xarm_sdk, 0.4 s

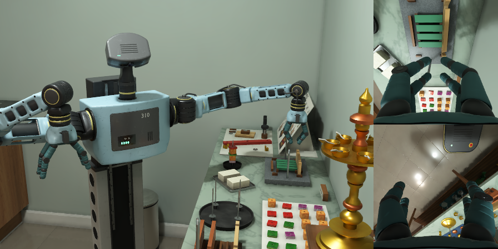R 319 -327 295, 0 0 -100, 0 100 0, 112, tips 19 -66 131, 19 66 131, -19 66 131, -19 -66 131. L 266 675 187, -1 0 -100, 68 73 -1, 17, tips 19 16 131, 19 -17 131, -19 -17 131, -19 17 131. Base. Camera 1492 -630 776, -81 50 -29, 53 85 0
right.set_servo_cartesian([319.3, -326.5, 294.9, -179.9, -0.1, 180.0])
right.set_gripper_position(850)
right.move_thumb(18.6, -65.9, 131.1)
right.move_index(18.6, 65.7, 131.2)
right.move_middle(-18.6, 65.7, 131.2)
right.move_ring(-18.6, -65.7, 131.2)
left.set_servo_cartesian([266.0, 674.8, 186.7, -179.4, -0.4, 137.2])
left.set_gripper_position(129)
left.move_thumb(18.8, 16.5, 131.1)
left.move_index(18.6, -16.7, 130.7)
left.move_middle(-18.6, -16.5, 131.3)
left.move_ring(-18.6, 16.8, 131.1)
base.move(0.0, 0.0, 0.0)

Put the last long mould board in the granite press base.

right.set_servo_cartesian([319.4, -326.5, 294.9, -180.1, -0.1, 180.0])
left.set_servo_cartesian([325.3, 563.5, 198.5, -179.2, 0.3, 137.7])
left.move_thumb(18.8, 16.6, 131.1)
left.move_index(18.6, -16.0, 130.6)
left.move_middle(-18.6, -16.6, 131.2)
left.move_ring(-18.6, 16.4, 131.0)
base.move(-0.1, 0.1, 0.0)
